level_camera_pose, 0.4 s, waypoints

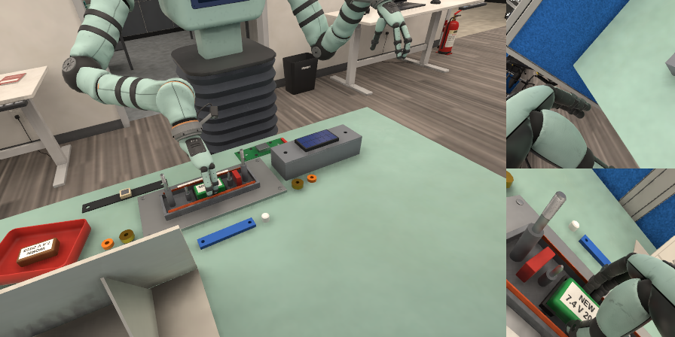R -136 410 495, 0 100 0, 41 0 -91, 33, tips 13 17 104, 17 62 105, 3 62 105. L 336 239 799, 0 100 0, -40 0 92, 81, tips 13 10 103, 18 -89 104, 3 -90 105. Base. Camera 1293, -5 60 80, 100 9 0
R466602374500600500541500409033t500500500i500500500m500500500 L584560450500600500460500592081t500500500i500500500m500500500 B500500500

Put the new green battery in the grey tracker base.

R466603374499600500541500409033t500499500i500501500m500501500
